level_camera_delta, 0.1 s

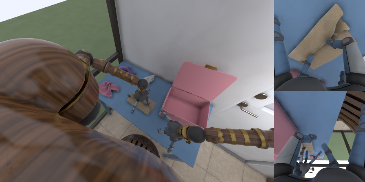R 200 786 144, -34 91 25, -93 -29 -21, 32, tips 0 -26 179, 146 0 157, 0 26 179, -145 0 159. L 39 861 417, 0 100 0, -82 0 58, 72, tips 0 46 179, 146 0 158, 0 -46 179, -145 0 158. Base. Head 35 58. Camera 1685, 0 85 53, 100 0 0

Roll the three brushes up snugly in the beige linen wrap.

R500500500500500500501t500500500i500500500m500500500r497500497 L500497499500500500501t500500500i501500500m500500500r499500499 B500500500 E499500
